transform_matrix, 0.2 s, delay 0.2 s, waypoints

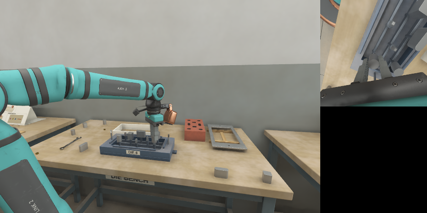R 421 -171 97, 0 0 -100, 73 68 0, 26. Camera -264 -402 408, 94 27 -21, 28 -96 -1
matrix: -0.685 0.729 0.000 0.421 0.729 0.685 -0.002 -0.171 -0.001 -0.002 -1.000 0.097; gripper: 0.026

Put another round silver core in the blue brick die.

matrix: -0.834 0.552 0.002 0.420 0.552 0.834 -0.001 -0.170 -0.002 0.000 -1.000 0.084; gripper: 0.000
